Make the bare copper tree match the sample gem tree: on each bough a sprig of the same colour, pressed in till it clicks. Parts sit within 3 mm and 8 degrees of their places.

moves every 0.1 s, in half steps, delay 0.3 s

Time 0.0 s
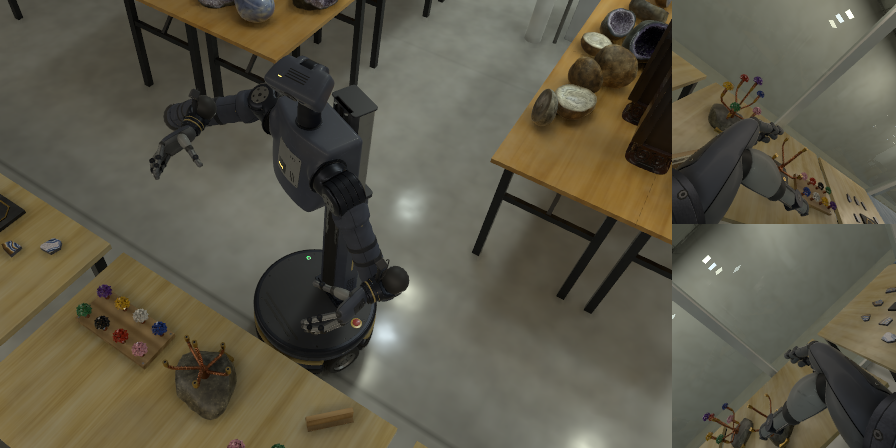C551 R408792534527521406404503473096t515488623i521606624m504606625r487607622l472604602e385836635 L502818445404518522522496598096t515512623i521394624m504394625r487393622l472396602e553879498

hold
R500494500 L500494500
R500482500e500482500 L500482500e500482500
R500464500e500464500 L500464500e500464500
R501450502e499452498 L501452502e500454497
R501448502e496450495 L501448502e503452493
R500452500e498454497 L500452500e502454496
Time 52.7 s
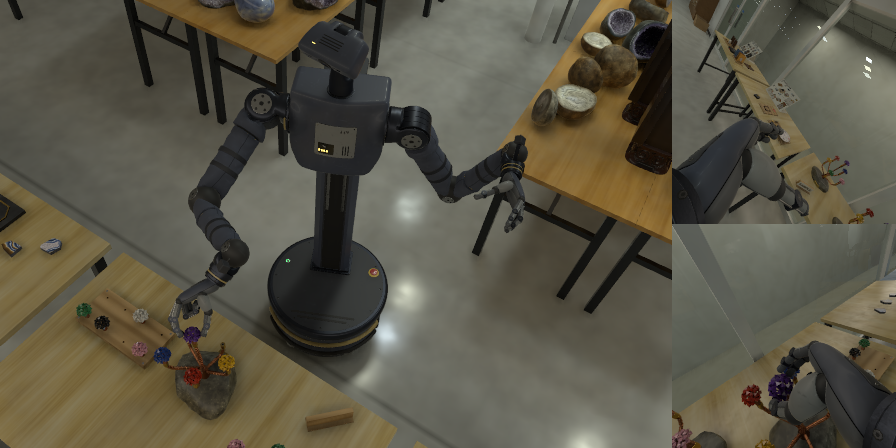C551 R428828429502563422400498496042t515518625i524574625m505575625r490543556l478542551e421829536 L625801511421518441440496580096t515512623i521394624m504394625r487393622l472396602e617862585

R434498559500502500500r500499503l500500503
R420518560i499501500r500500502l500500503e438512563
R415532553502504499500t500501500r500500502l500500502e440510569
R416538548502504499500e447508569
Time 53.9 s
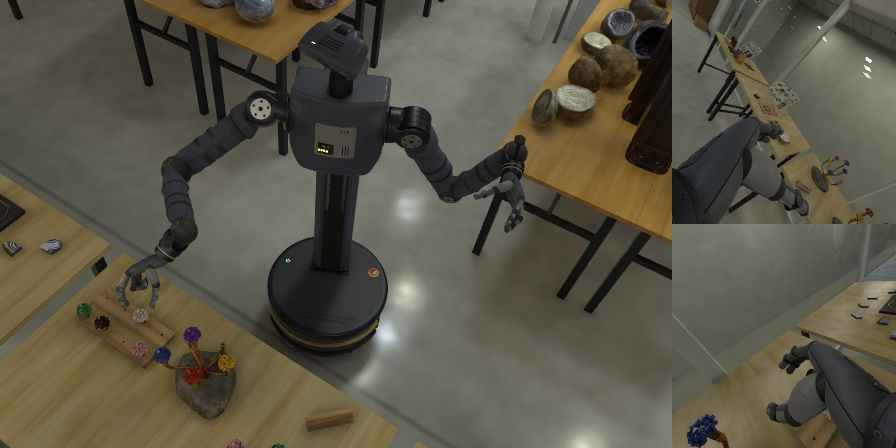C551 R385841456496563422400499504054t515512625i523581625m506581625r490541565l479540559e396831567 L625801511421518441440496580096t515512623i521394624m504394625r487393622l472396602e617862585

R418556538500508500500e485492539
R420558537500506500500e487490535
R421558536500506500500e490494530
R423560534
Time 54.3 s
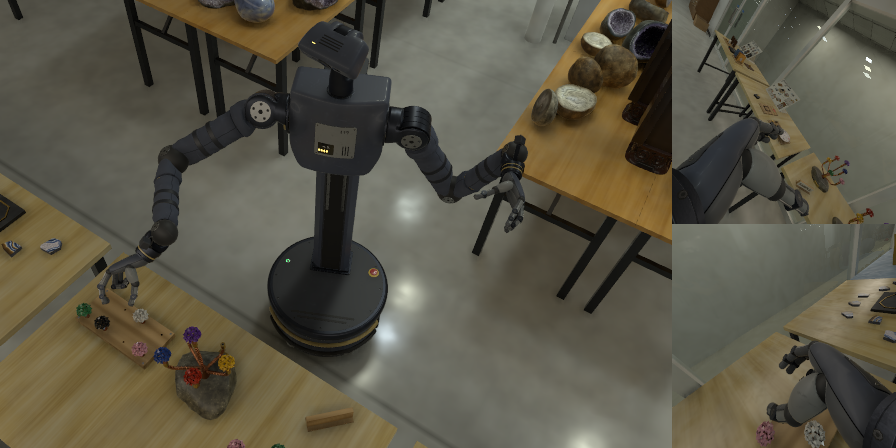C551 R368852464493563423400500509054t515512625i523581625m506581625r490540566l478539560e392830578 L625801511421518441440496580096t515512623i521394624m504394625r487393622l472396602e617862585

R423560532500504500500
R428558531
R444548523
R464536515
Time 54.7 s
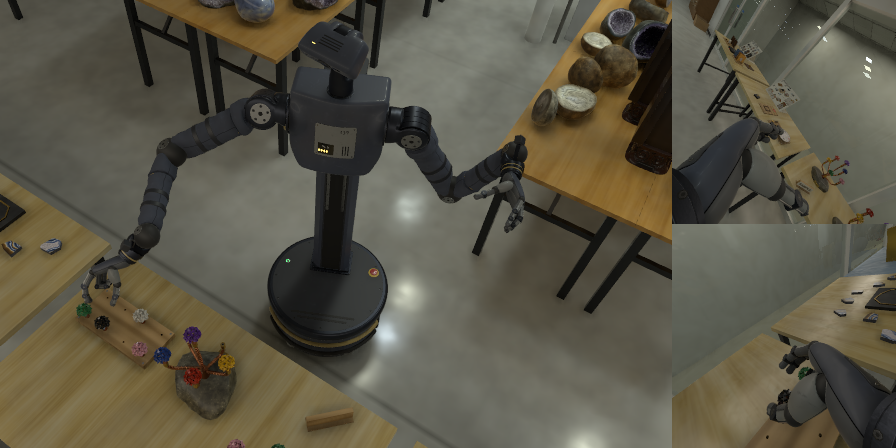C551 R351865472491563423401500512054t515512625i523581625m506581625r490540566l478539560e390829585 L625801511421518441440496580096t515512623i521394624m504394625r487393622l472396602e617862585

R483518508
hold
hold
R500500500
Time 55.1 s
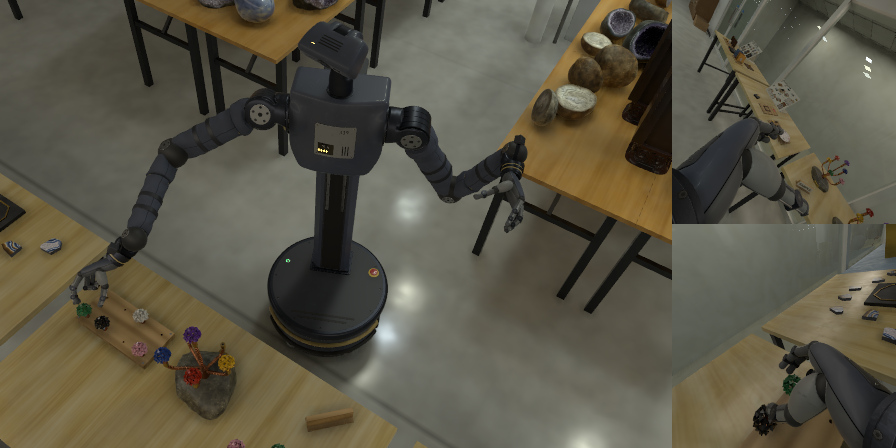C551 R340874476490563423401500513054t515512625i523581625m506581625r490540566l478539560e390831586 L625801511421518441440496580096t515512623i521394624m504394625r487393622l472396602e617862585

R497502500
R484510502
R469518506
R468532507
R475542507t500503500i500497500m500497500e509510485
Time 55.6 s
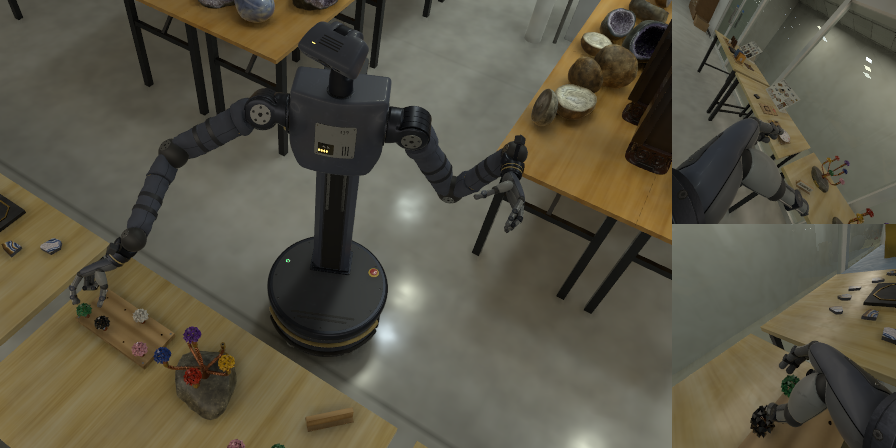C551 R339875476490563423401500513054t515512625i523581625m506581625r490540566l478539560e391831586 L625801511421518441440496580096t515512623i521394624m504394625r487393622l472396602e617862585

R487544503t500505499i500498500
R496534501t500503500i500497500
R500520500t500504499i500498500m500498499
Rt500499500i500499500m500499500
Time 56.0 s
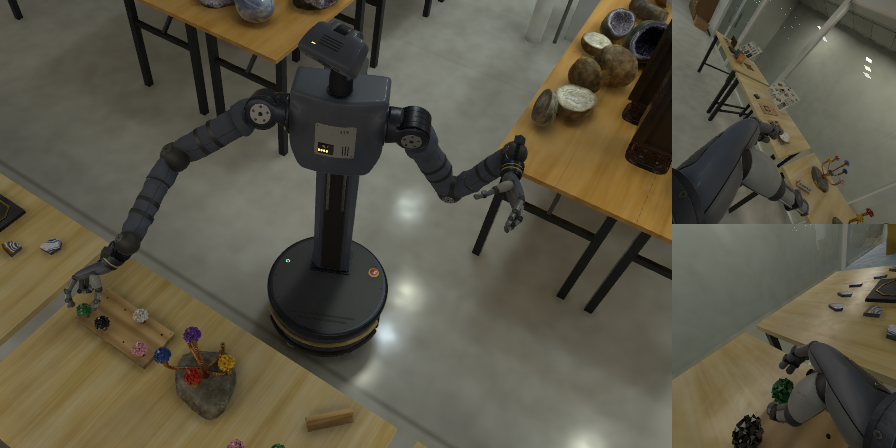C551 R333882478490563423401500513051t515514625i523580625m506580625r490540566l478539560e392833584 L625801511421518441440496580096t515512623i521394624m504394625r487393622l472396602e617862585

Rt500499500
Rt500503500i500496500m500497500
Rm500495500
Rt500504500i500496500
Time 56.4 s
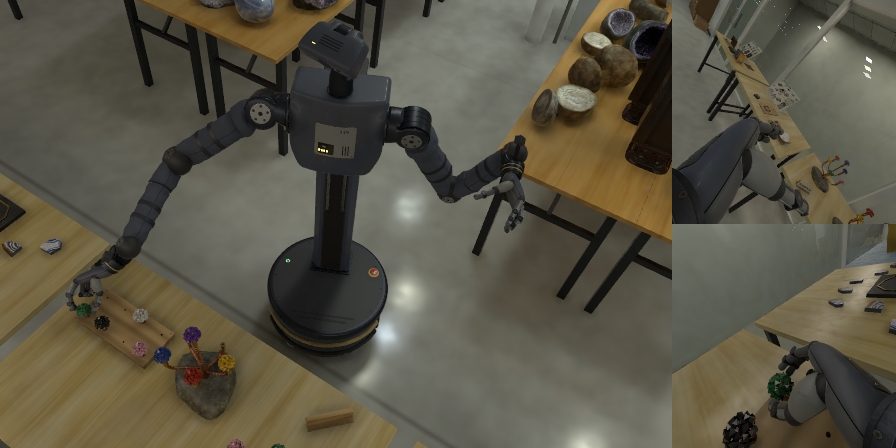C551 R333886478490563423401500513046t515517624i523578625m506577625r490540566l478539560e394835582 L625801511421518441440496580096t515512623i521394624m504394625r487393622l472396602e617862585

Rt500504500i500496500m500495500
Rt500499500i500496500m501500500
Ri500496500
Rt500503500i501500500m500498499
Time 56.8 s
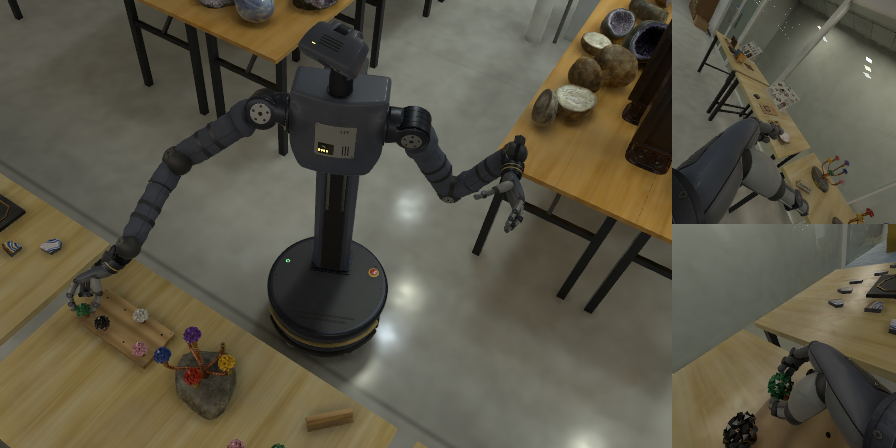C551 R333886478490563423401500513039t515519624i523573625m506574626r490540566l478539560e394835582 L625801511421518441440496580096t515512623i521394624m504394625r487393622l472396602e617862585

Rt501510499i500499500m500495499r500500498l501501498
Rr500500497
Rt501509499i499497499m500495499l501501497
Rt500509498i499496499m500494498r500500497
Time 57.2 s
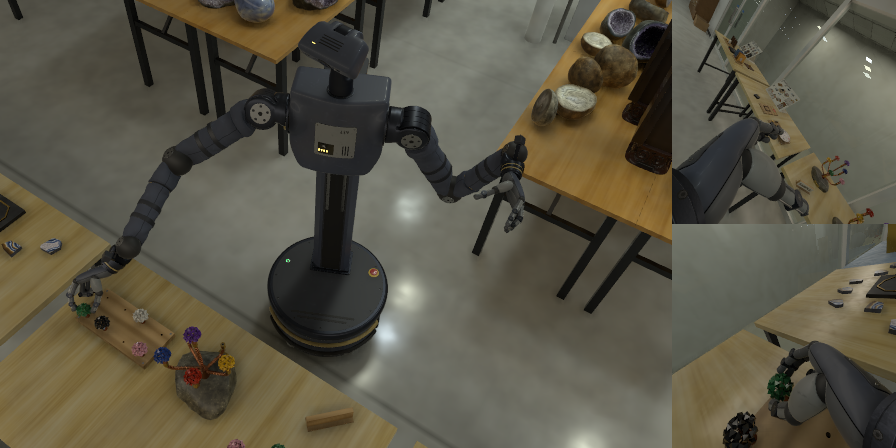C551 R333886478490563423401500513038t515519624i524572625m506573625r490540565l478539559e394835582 L625801511421518441440496580096t515512623i521394624m504394625r487393622l472396602e617862585

Rt500510498i499494499m500493498r500500497l501500498
Rl500500498
R500496500r500500497l500500498
R500484500
R502464499r500501497l500501498
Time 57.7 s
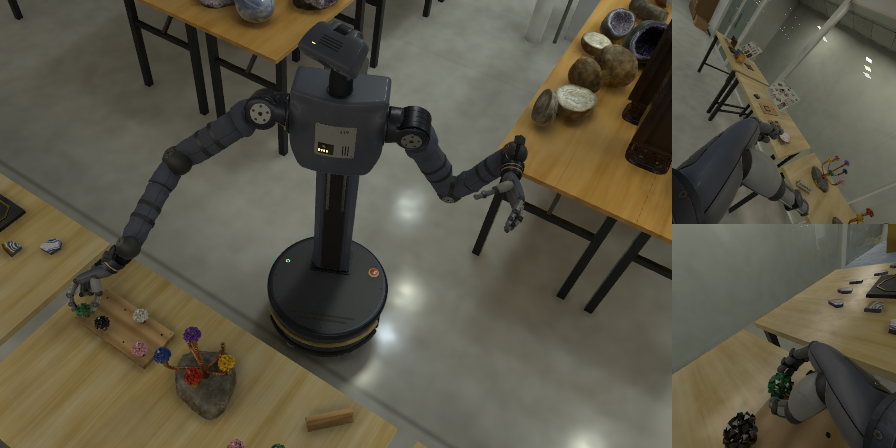C551 R333886478490563423401500513037t515521624i523572625m507573625r490540561l479540556e394835582 L625801511421518441440496580096t515512623i521394624m504394625r487393622l472396602e617862585

R512442493
R526426485
R546422474500498500500r500501498l500501498
R564428465500496500500t501511498m500493498e489478499
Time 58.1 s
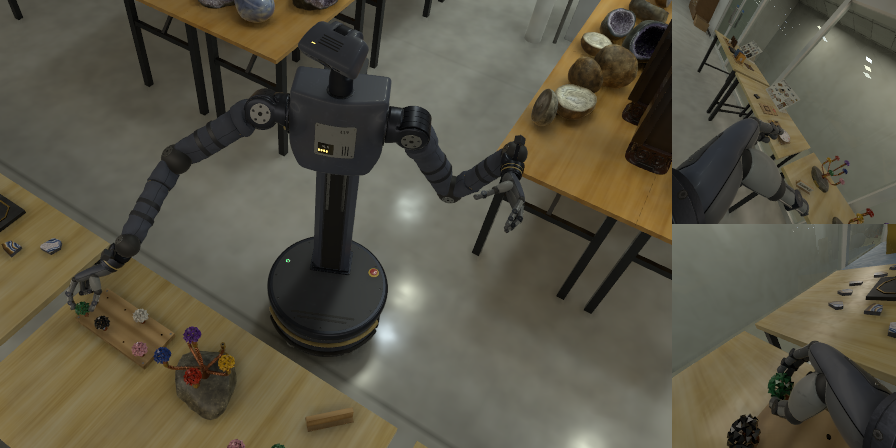C551 R333881477490563423401500513037t515521624i523571625m507573625r490540558l478540554e392832584 L625801511421518441440496580096t515512623i521394624m504394625r487393622l472396602e617862585

R579440461500492500500t501512498r500501499
R585448459500490503500t501514498i500494499m499492498r499502499
R591458460500488503500
R592464459500488503500i499494499
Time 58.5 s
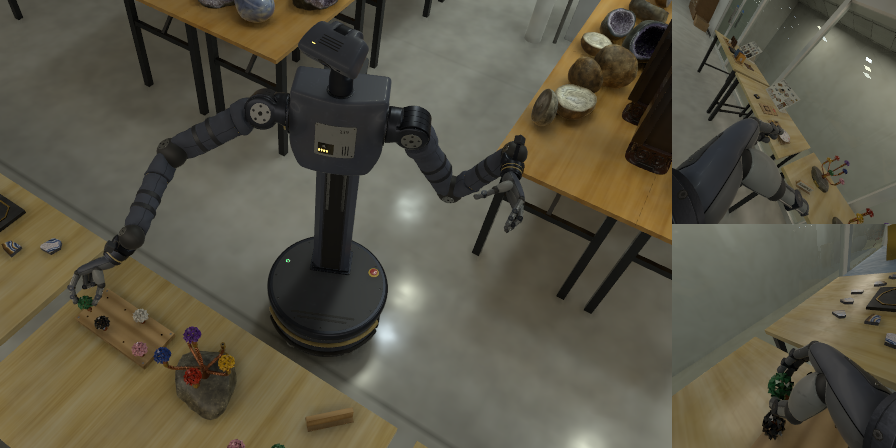C551 R345865471491563423401499511037t515521624i523571625m507573625r490542556l478542551e389828584 L625801511421518441440496580096t515512623i521394624m504394625r487393622l472396602e617862585

R595470459500486503500t501514497e511508471
R598474460500486503500m500491498e512508470
R596476461500486503500
R597480462500486503500
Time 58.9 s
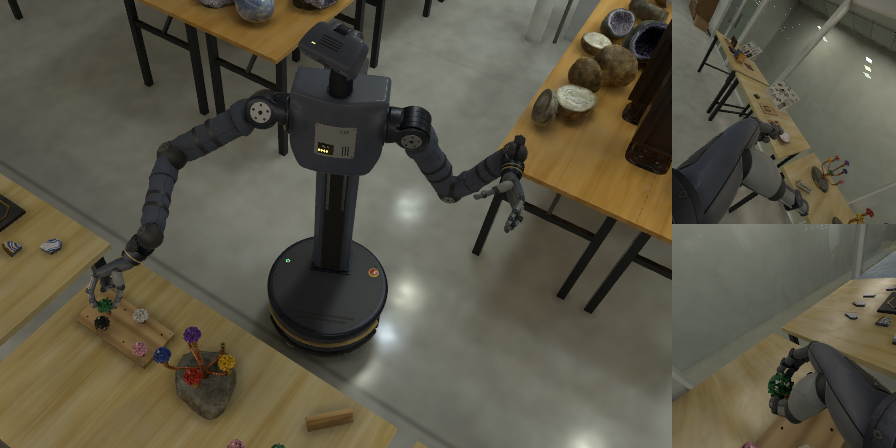C551 R364856463496563422400497503036t515521624i524571625m506573625r490543556l478542551e391830579 L625801511421518441440496580096t515512623i521394624m504394625r487393622l472396602e617862585

R600484463501486502500
R600486463498486501500e527516459
R600488466498486501500e528514458
R601492467500488503500e532516457
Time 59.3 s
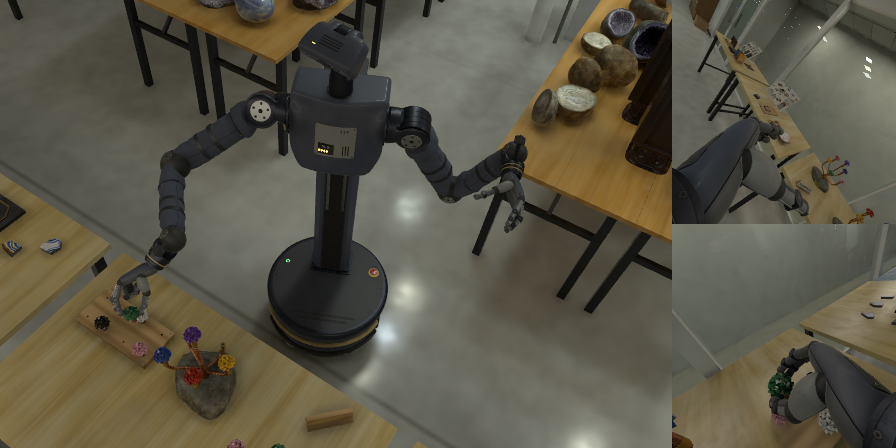C551 R385852455503563422400495493036t515521624i523571625m506572626r489543556l478542551e396834571 L625801511421518441440496580096t515512623i521394624m504394625r487393622l472396602e617862585

R604494470500488503500e538520455
R603498473500490503500e541520455
R602504479500492500500e545520457
R598508482500494500500e546520462
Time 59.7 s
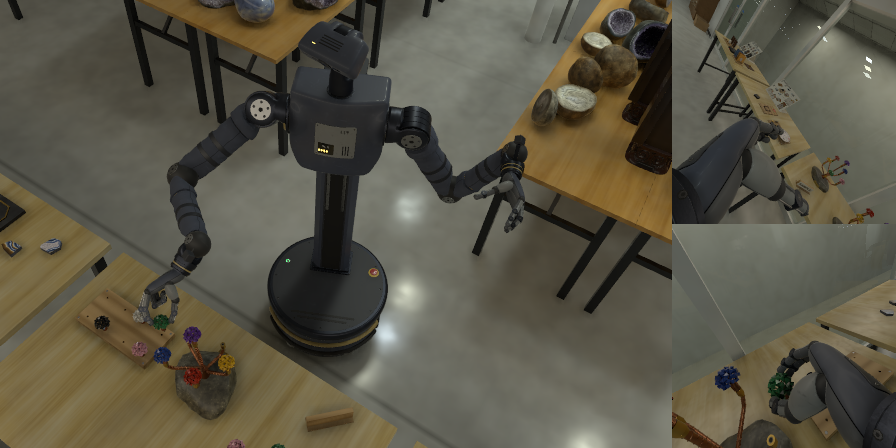C551 R407850447509563423402493484036t515521624i523571625m506572626r489543556l478542551e403837562 L625801511421518441440496580096t515512623i521394624m504394625r487393622l472396602e617862585

R579508491e539518472
R554508498e528514484
R527506502e514506492
R508504501
